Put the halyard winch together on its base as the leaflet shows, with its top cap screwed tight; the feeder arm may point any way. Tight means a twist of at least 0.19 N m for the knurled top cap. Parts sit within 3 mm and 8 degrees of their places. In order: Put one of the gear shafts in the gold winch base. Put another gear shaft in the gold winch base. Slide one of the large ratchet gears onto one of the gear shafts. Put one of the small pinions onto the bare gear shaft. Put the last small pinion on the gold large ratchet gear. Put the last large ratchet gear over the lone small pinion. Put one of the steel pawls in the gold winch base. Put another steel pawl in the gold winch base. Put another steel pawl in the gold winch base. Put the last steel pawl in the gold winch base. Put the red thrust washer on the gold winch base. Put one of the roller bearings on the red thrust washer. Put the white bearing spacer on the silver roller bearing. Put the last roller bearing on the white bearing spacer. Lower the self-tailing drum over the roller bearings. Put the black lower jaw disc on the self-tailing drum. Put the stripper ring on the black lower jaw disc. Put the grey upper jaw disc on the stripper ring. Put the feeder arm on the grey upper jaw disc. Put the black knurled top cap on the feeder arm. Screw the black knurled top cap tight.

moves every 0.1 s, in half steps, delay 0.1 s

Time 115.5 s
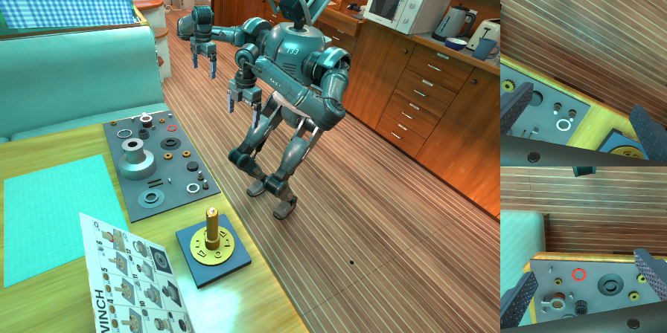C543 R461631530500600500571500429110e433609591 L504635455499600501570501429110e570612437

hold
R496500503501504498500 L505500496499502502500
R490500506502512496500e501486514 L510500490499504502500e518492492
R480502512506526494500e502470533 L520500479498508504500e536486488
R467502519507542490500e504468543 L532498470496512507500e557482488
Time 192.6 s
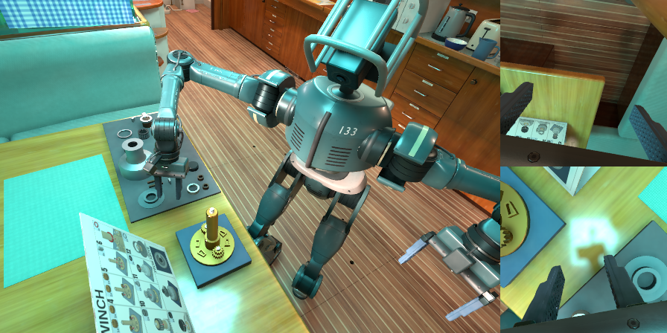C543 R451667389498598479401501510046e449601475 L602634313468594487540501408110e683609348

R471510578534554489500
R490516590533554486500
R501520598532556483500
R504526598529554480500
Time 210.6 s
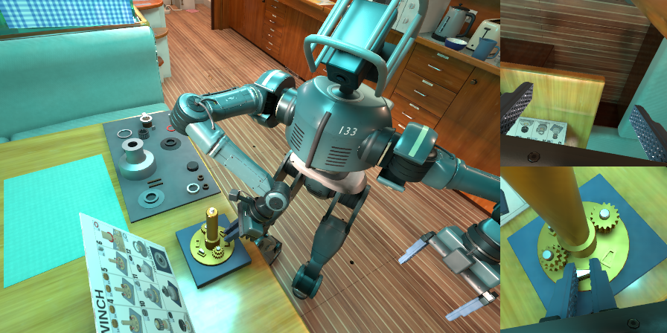C543 R499678364443582494490500600015e471597398 L602634313468594487540501408110e683609348

R498508499
R499510497
R499510497
R500512500
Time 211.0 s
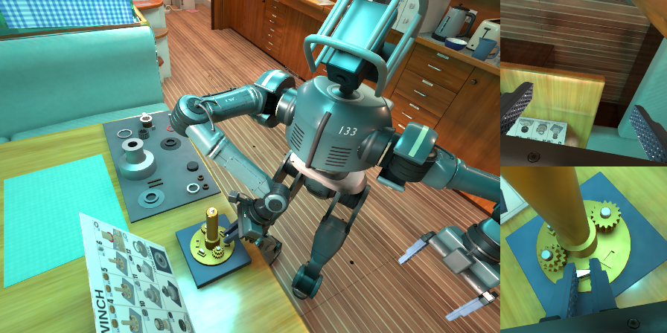C543 R498680363443582494490500600015e471598397 L602634313468594487540501408110e683609348

R500512500
R500512500
R500510500
R500510500
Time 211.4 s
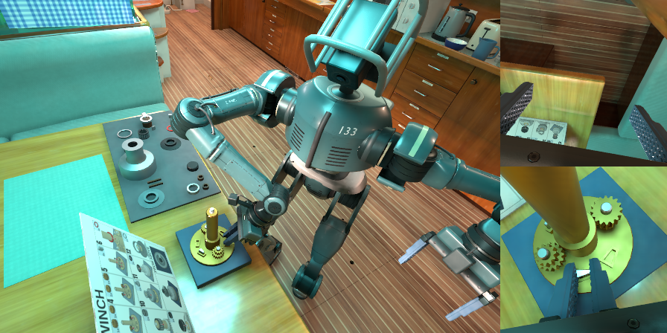C543 R498682363443582494490500600015e471600397 L602634313468594487540501408110e683609348

R500496500
hold
hold
hold
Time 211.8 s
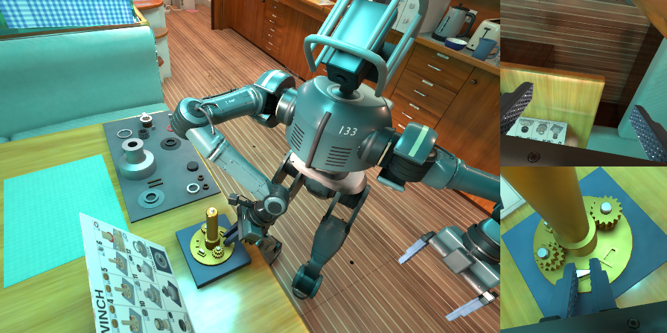C543 R498682363443582494490500600015e471600397 L602634313468594487540501408110e683609348

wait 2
R500502500
R498504499
R498504499
R499504497
R501504498
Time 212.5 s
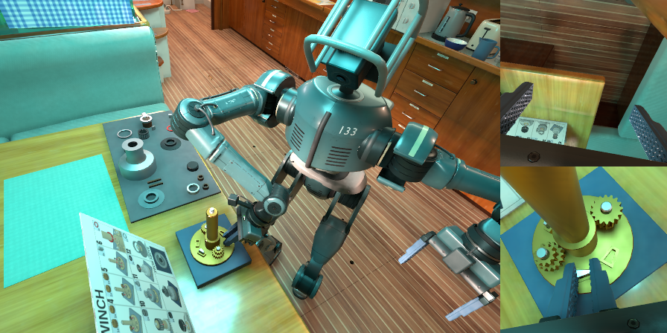C543 R498682363443582494490500600015e471600397 L602634313468594487540501408110e683609348

R502504496
R504504497
R503504499
R502502501
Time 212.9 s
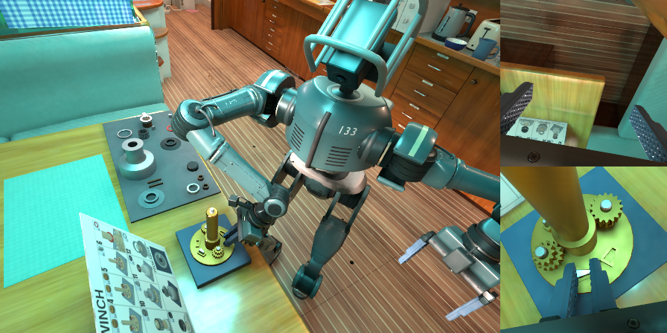C543 R499683363443582495490500600015e472601396 L601634313468594487540501408110e683609348

R502502501
R501502503
R499504502
R497504501
hold
R498504499
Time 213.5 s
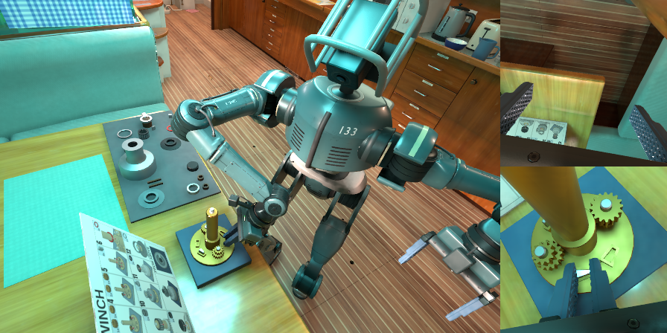C543 R499683363443582494490500599015e471601397 L602634313468594487540501408110e683609348

hold
hold
R500504500
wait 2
R500500500500500500515
R500500500500500500508
hold
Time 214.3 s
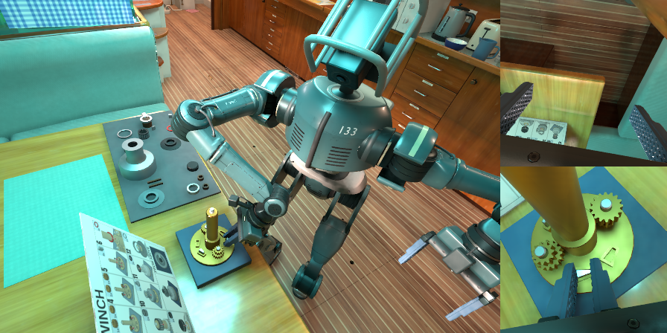C543 R499683363443582494490500600021e471601396 L602634313468594487540501408110e683609348

hold
hold
hold
R504494500
R513482500
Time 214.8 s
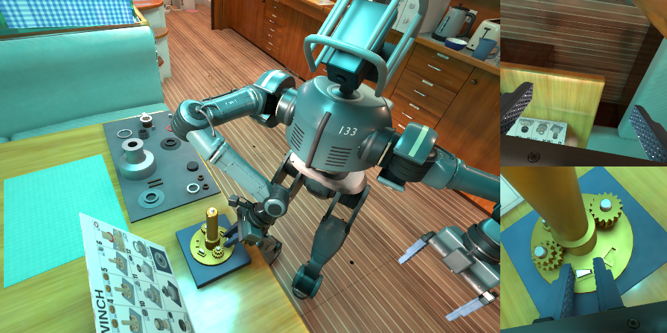C543 R499683363443582494490500600023e471601396 L602634313468594487540501408110e683609348

R527466501
R539448503
R545438504501500498500
R545436506
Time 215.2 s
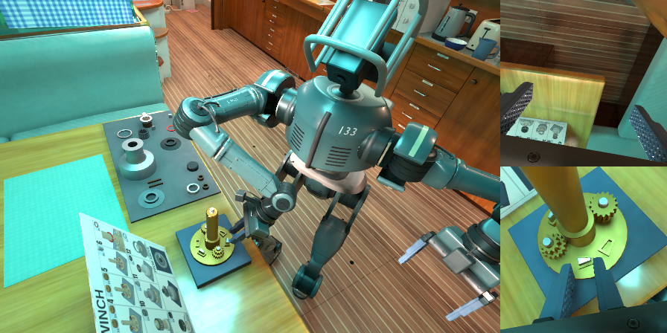C543 R504676364443582494490500600023e474598395 L601634313468594487540501408110e683609348

R534444505e522464494
R518458501e516462500
R507476499e511474501
hold
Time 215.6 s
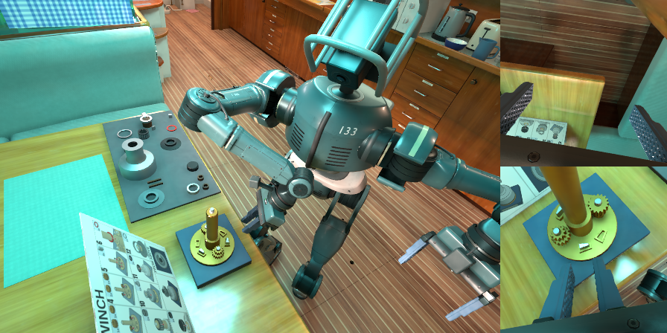C543 R511664365443582494490500599023e478590394 L602634313468594487540501408110e683609348

hold
hold
hold
B500500499
B501498491
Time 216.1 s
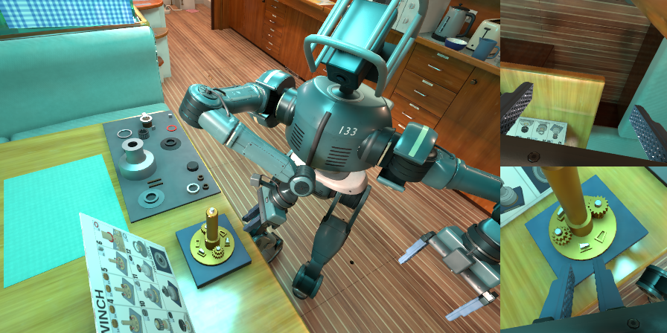C543 R511663365443582495490500600023e478589394 L601634313468594487540501408110e683609348

B502495475
B502492458
R497500501 B503490445
B503488437
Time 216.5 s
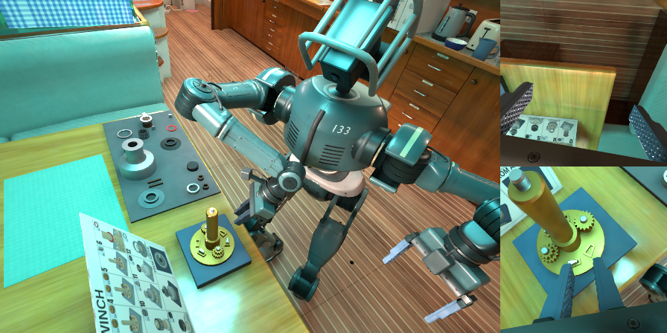C543 R503663372443582500499500600023e474589402 L589634312467594490531501405110e676609341

B504488434
B503488437
B503490445
B502492458
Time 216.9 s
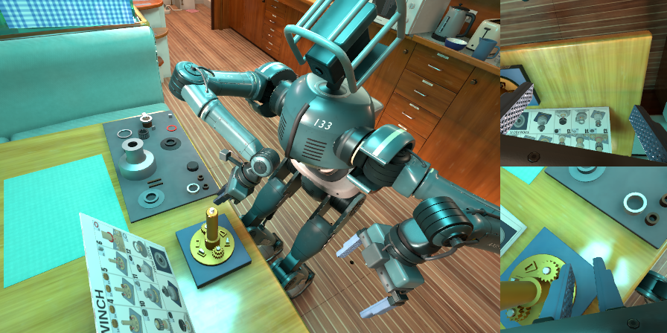C543 R488663389444582511518500598023e465589424 L561634314466594496513501401110e652609326

B502496476
hold
hold
hold
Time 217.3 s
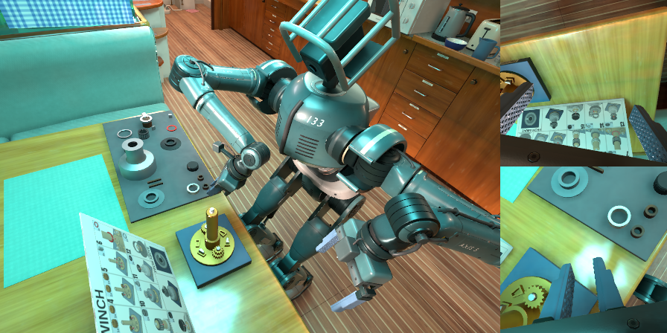C543 R484663395445582514524500597023e463589434 L552634316466594498507501400110e640609321

hold
R500500500
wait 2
R495488509499500497523
R485476524498502495500
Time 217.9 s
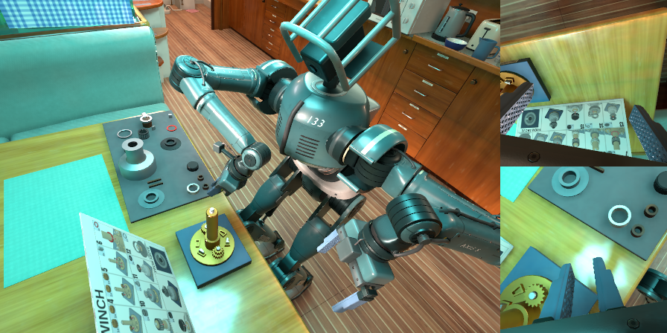C543 R484663395445582514524500597023e463589434 L552634316466594498507501400110e641609321

R465474552497502489500
R449480577496504482500
R437488595494506478500
R432496604493506476500
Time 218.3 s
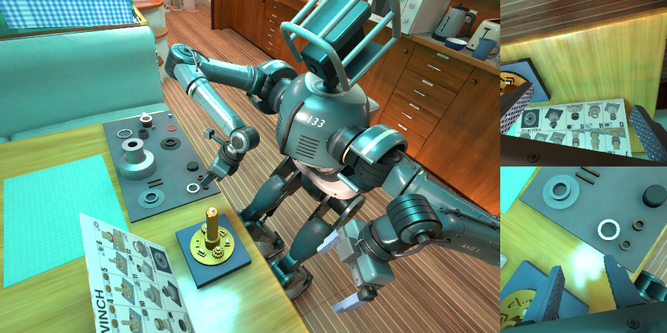C543 R478658405452587513526500597046e456586451 L552634316466594498507501400110e641609321

R430502608493506476500
R430506608493506476500e510534690
R430510608493506476500e534542680
R428512607493506476500e551550665
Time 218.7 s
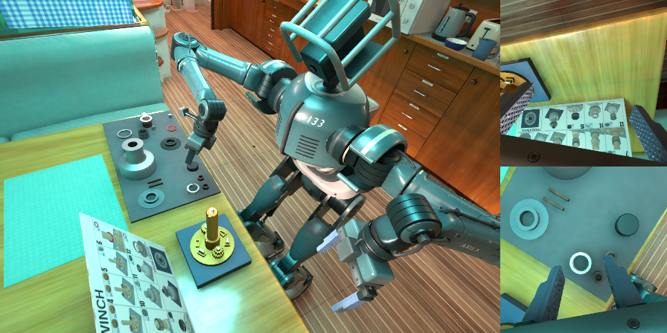C543 R463658428469595509530500595046e452592491 L552634316466594498507501400110e641609321

R429514605492506477500e563552639
R431514606492506477500
R431516606493506476500
R431520606492506477500
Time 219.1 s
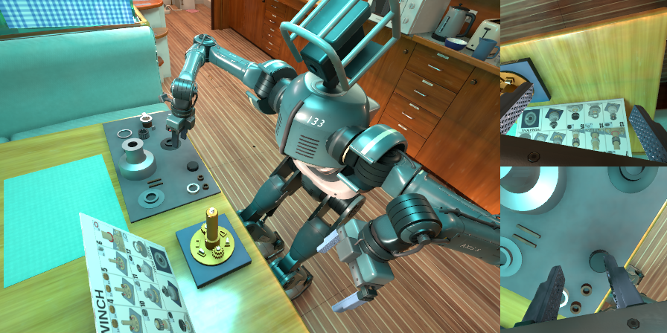C543 R447661450487599504534501594046e465603523 L552634316466594498507501400110e641609321

R431522606492506477500
R431522606492504477500
R433524602492504477500
R433528602493506480500
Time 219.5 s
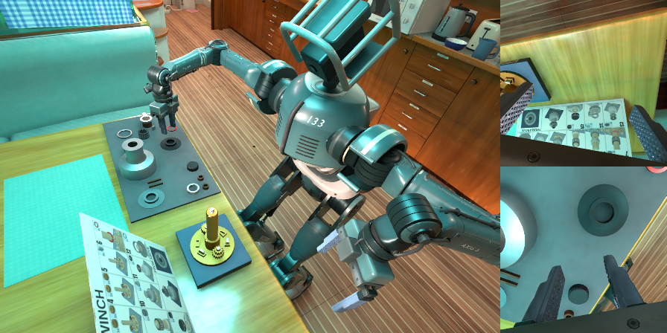C543 R432665473506600497538500592046e476610534 L552634316466594498507501400110e641609321

R431530601493506480500
R432534600491504479500
R439540592492504482500
R445542580492504485500e451492448
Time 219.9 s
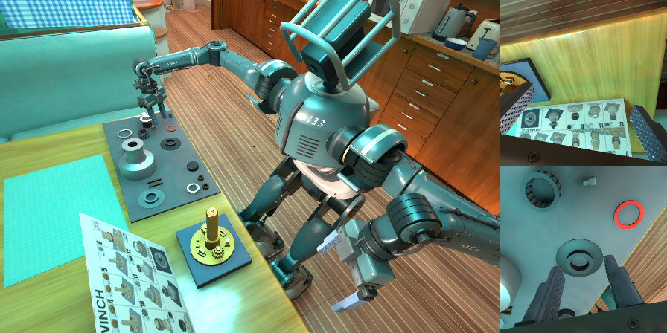C543 R418672495522597489542500591046e474610532 L552634316466594498507501400110e641609321

R462540552497502489500e457494449
R478532527500500496500
R490518510
hold
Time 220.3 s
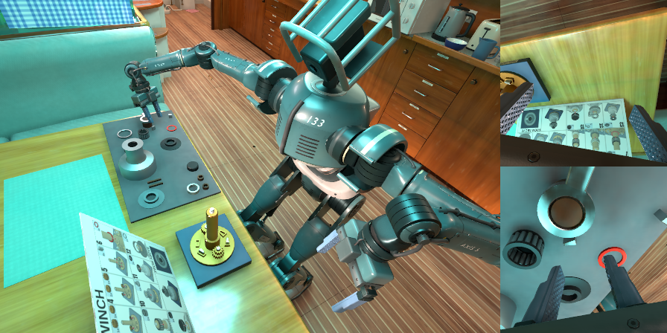C543 R410680508531594485544500590046e465610523 L552634316466594498507501400110e641609321

R499502497500500500500
hold
hold
hold
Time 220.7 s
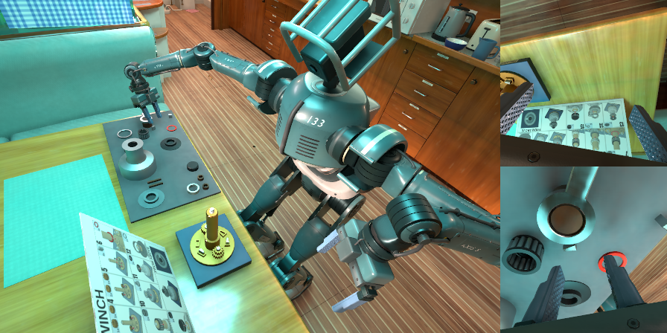C543 R409681508531594485544500590046e465610522 L552634316466594498507501400110e641609321

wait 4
R497508494500500500482
R494518490500498500500
R491528488
R490532490500498500500
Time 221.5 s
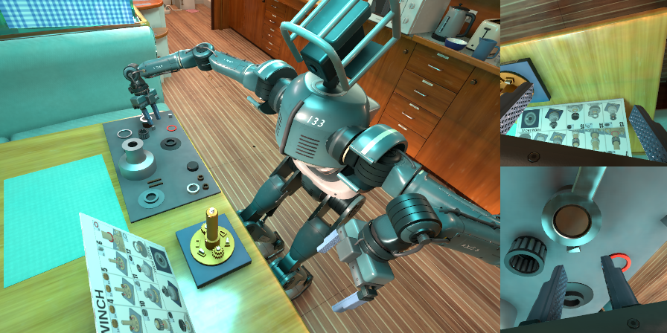C543 R409683507531594485544500590035e464610521 L552634316466594498507501400110e641609321

R493530492
R497524496
R500512500
R500504500502500501472
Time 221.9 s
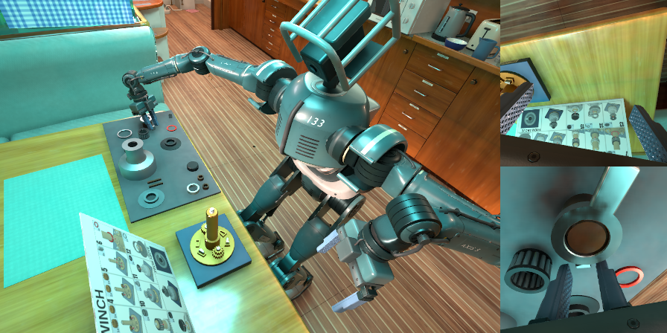C543 R407689505531594485543500590028e461613517 L552634316466594498507501400110e641609321

hold
hold
hold
hold
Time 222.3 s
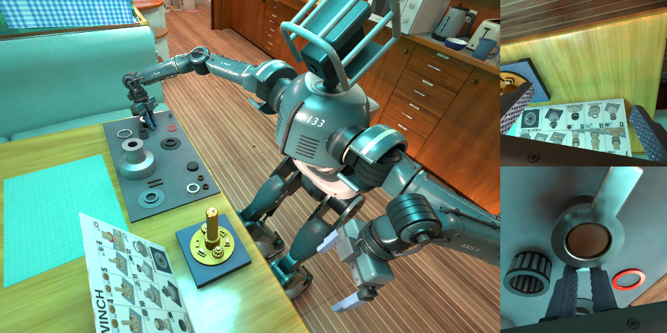C543 R407690505531594486543500590015e461613517 L552634316466594498507501400110e641609321

hold
R503484495
R507466483500498500500
R522456451498494499500
R540458415498492499500
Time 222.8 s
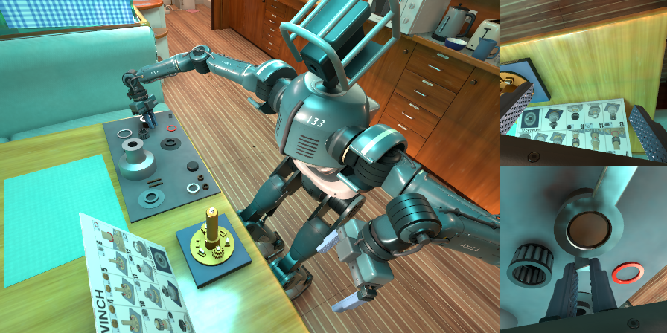C543 R408686503531594486542500591015e462611519 L552634316466594498507501400110e641609321

R549462393500490500500
R554468384500488500500
R557474378499486497500e492482486
R557480378499486497500
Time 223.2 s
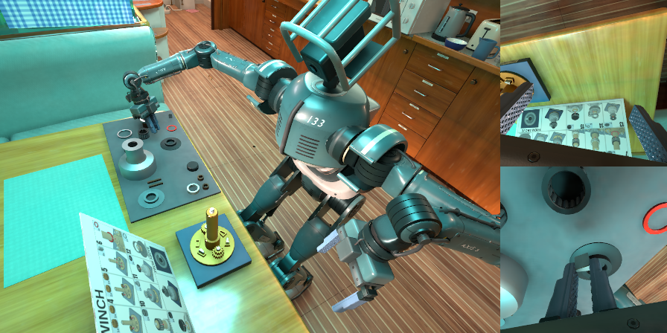C543 R418678482531594489535500594015e465609523 L552634316466594498507501400110e641609321

R558482377498488499500
R558486377498488499500
R558488377498486499500
R557488378498486499500
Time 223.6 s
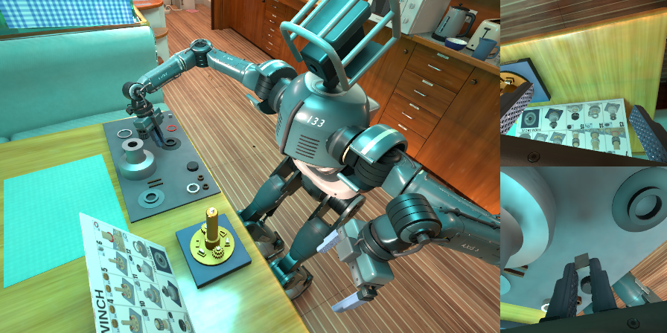C543 R430674456533594492526500597015e460605516 L552634316466594498507501400110e641609321

R557490378500488500500e466478425
R557492378500488500500
R558492377498486499500
R560496378498486499500
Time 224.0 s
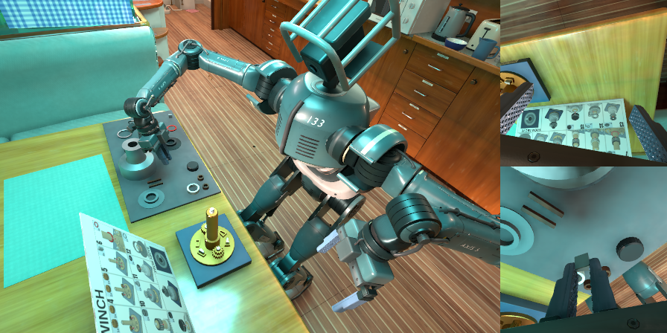C543 R443672430533594495516499599015e453601500 L552634316466594498507501400110e641609321

R559496379500488500500
R558498377500488500500
R559500379498488499500e499498381
R561504380498488499500e509502379
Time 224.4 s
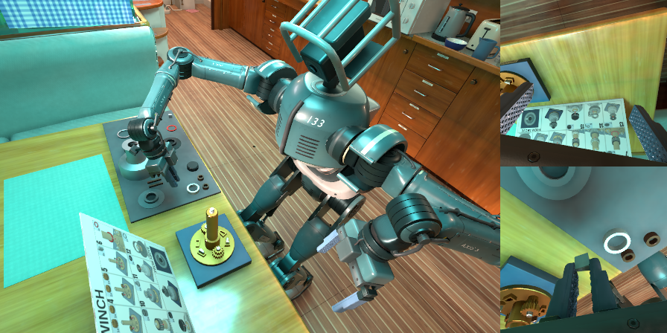C543 R456671403534594499506499600015e449601476 L552634316466594498507500400110e641609321

R561506380499488502500e520506376
R561510380499488502500
R559518388497488501500
R554526402498488499500
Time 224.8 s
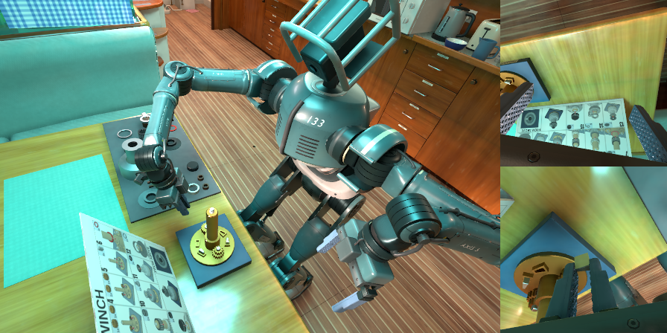C543 R469673377534594502496499600015e453602449 L552634316466594498507500400110e641609321

R539528432
R525526463499496502500
R509516487
hold
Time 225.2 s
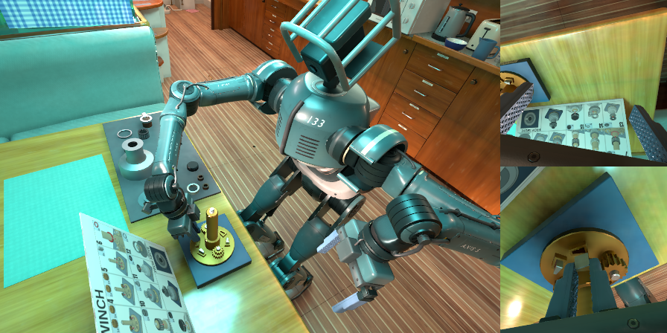C543 R479678362534594504490500600015e460607433 L552634316466594498507501400110e641609321

hold
hold
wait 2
R499500502
hold
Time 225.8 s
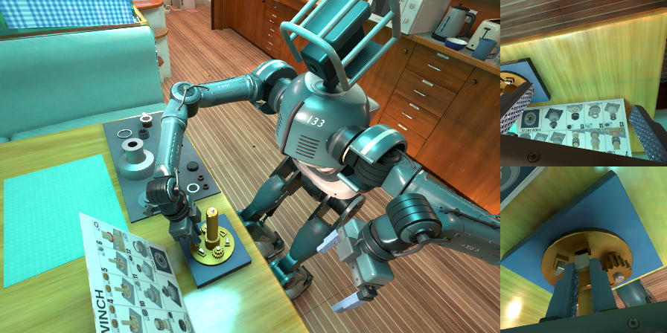C543 R479679361534594504490500599015e460608432 L552634316466594498507501400110e641609321

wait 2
R500502500
R503506499
R505508498
R505508498
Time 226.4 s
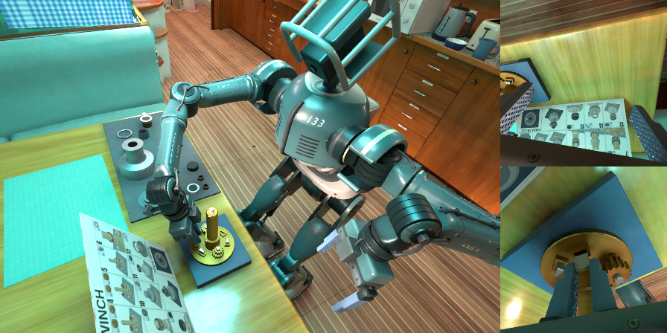C543 R479680362534594504490500599015e460608432 L552634316466594498507501400110e641609321

R503510499
R500510500
R500510500
R500510500500502500500
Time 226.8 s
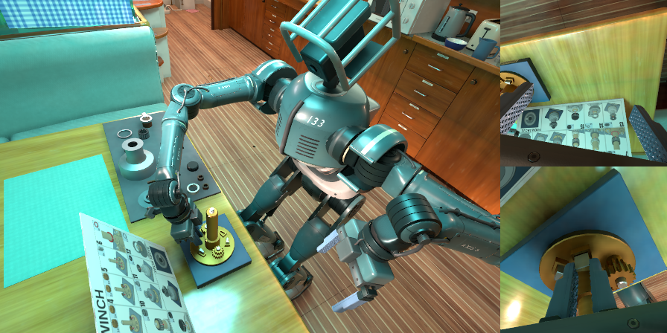C543 R480682361534594504490500599015e461609432 L552634316466594498507501400110e641609321

R500512500
R500512500
R500508500
R500500500
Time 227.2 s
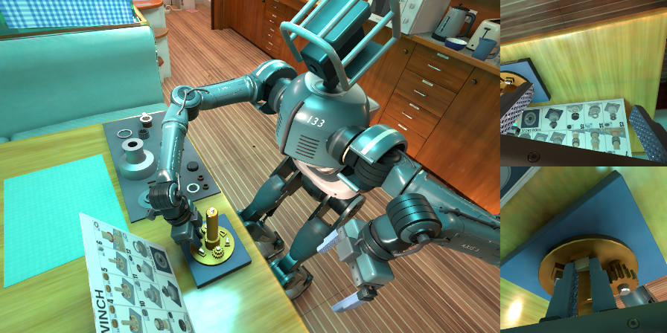C543 R480684361534594503491500600015e461610432 L552634316466594498507501400110e641609321

hold
hold
hold
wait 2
R500500500500500500514
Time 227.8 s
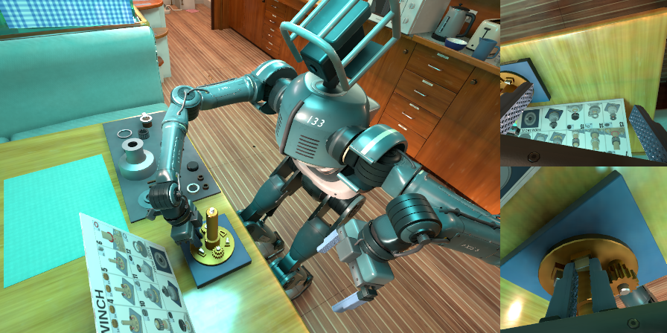C543 R480684361534594503491500600015e461610432 L552634316466594498507501400110e641609321

R498498499500500500508
R494484499
R488466500
R480454516500496500500
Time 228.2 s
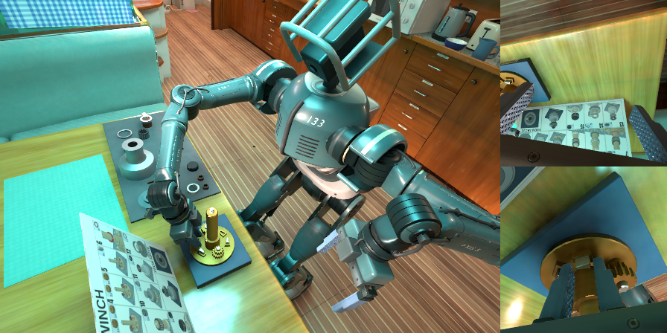C543 R479681361534594503491500600023e461610432 L552634316466594498507501400110e641609321

R471450537500488500523
R460458574500478500500
R456470606500470500500
R455480624500466500500
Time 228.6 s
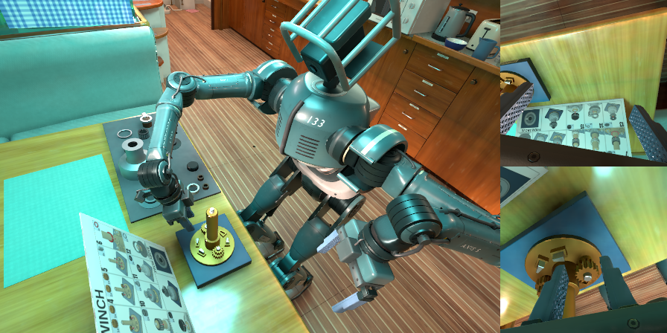C543 R472672373533594507479500598042e456604440 L552634316466594498507501400110e641609321

R455486628501464498500
R454490630503462499500
R456494631503462499500
R458496632502462501500e495486602
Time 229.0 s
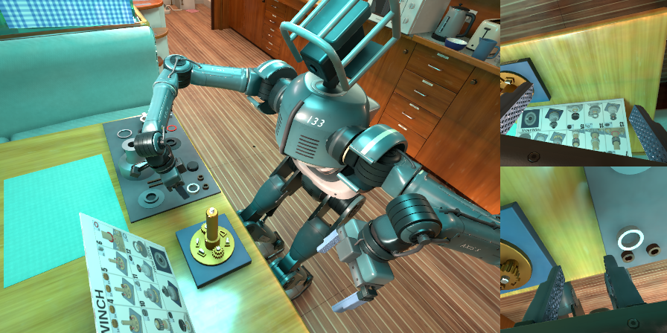C543 R462669400530594515454500589046e450600462 L552634316466594498507501400110e641609321

R458498632502462501500
R458498632501462498500
R458500632501462498500
R458502632502462501500
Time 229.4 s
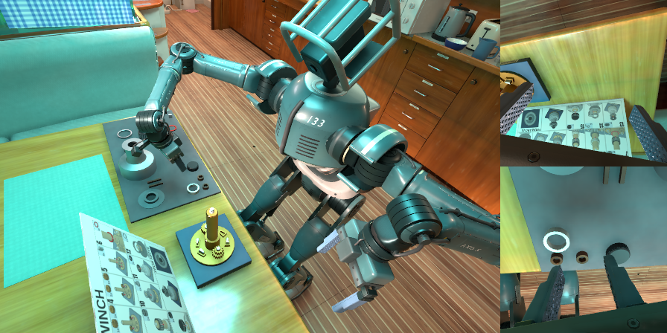C543 R453668428525594523431501572046e450599486 L552634316466594498507501400110e641609321

R458502632502462501500
R458504632503462499500
R458506632503462499500e545512593
R459508630502462501500
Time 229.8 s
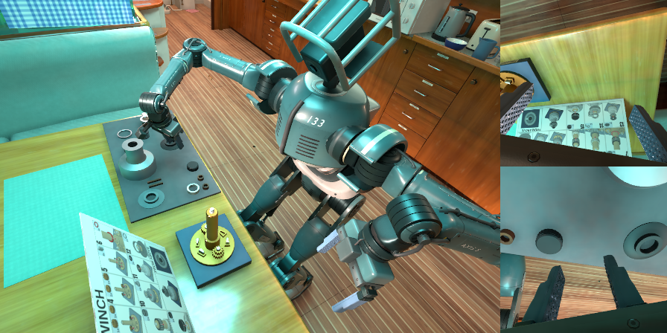C543 R444668457518594529414501551046e457602508 L552634316466594498507501400110e641609321

R459508630502464501500
R458510632502464501500
R458510632502462501500
R459512630502462501500
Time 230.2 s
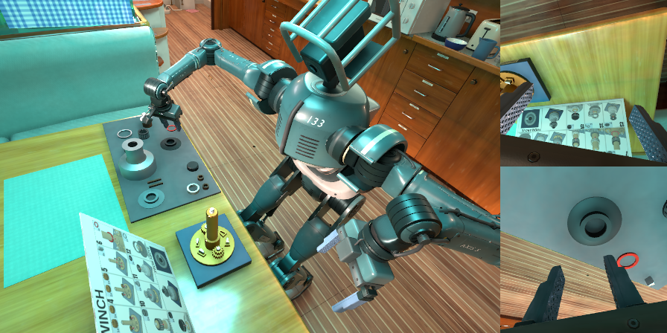C543 R435670484509594532403500526046e469607527 L552634316466594498507501400110e641609321

R459516630502462501500
R459518630502464501500
R460522628502464501500
R463528623502466501500e549524527
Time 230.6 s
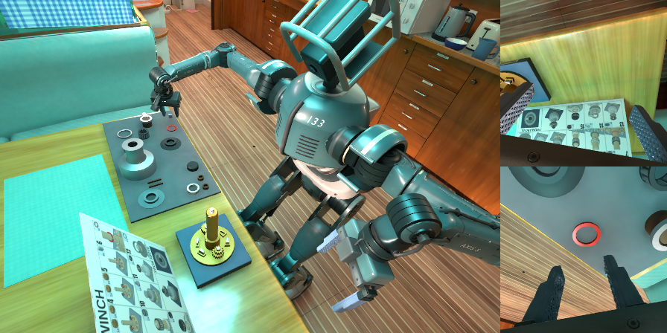C543 R426673512500594533400500498046e483614539 L552634316466594498507501400110e641609321

R466530609502468501500e540524519
R475532575502478501500
R486530542504488502500
R494518519
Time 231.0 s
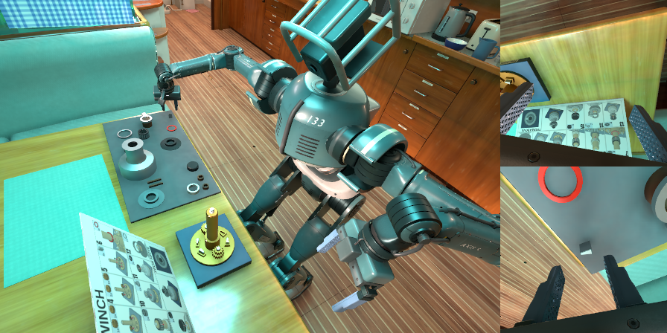C543 R420680531494594533402500479046e491618544 L552634316466594498507501400110e641609321

R498506508502498501500
hold
hold
R497508501500500500482
